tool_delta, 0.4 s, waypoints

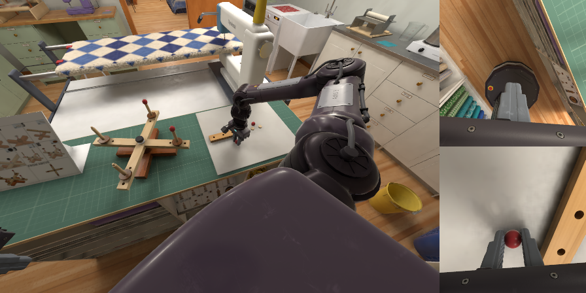R 94 628 487, 0 100 -1, -63 0 78, 22. L -419 393 -18, 0 100 0, 27 0 96, 0. Base. Head -44 54. Camera 656, 0 81 58, 100 0 0

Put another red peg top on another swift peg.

R630528419500500501478 L500500500500500500500 B500500500
